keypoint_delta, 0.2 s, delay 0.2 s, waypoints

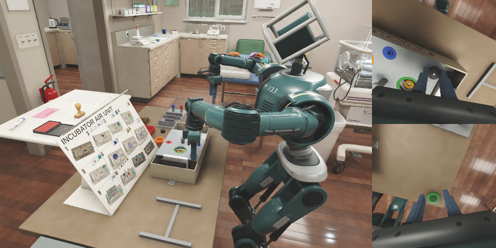R 167 475 1330, 0 100 0, -26 0 96, 39. L 40 538 799, 0 100 0, -7 0 -100, 24. Base. Camera 630, 1 45 89, 100 -2 0

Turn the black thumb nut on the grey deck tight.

R500500500499500500500500500 L499500500487500534514500469 B500500500
